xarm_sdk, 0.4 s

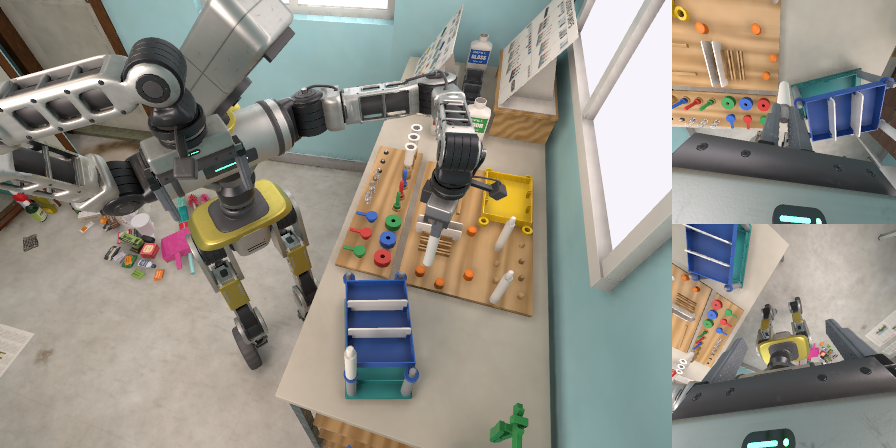R 281 -74 499, 0 0 -100, 0 -100 0, 110. L 429 310 300, 0 0 -100, 51 -86 0, 12. Base. Camera 737 -102 929, -54 30 -78, 52 85 -4
right.set_servo_cartesian([281.2, -74.5, 499.4, -180.0, 0.0, 0.0])
right.set_gripper_position(850)
left.set_servo_cartesian([428.6, 310.1, 300.0, -179.9, -0.3, 30.4])
left.set_gripper_position(95)
base.move(0.0, 0.0, 0.0)

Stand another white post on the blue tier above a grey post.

right.set_servo_cartesian([281.3, -74.5, 499.4, -180.0, 0.0, 0.0])
left.set_servo_cartesian([388.9, 219.4, 335.3, -180.1, -0.4, 29.8])
left.set_gripper_position(3)
base.move(0.2, 0.0, 0.0)
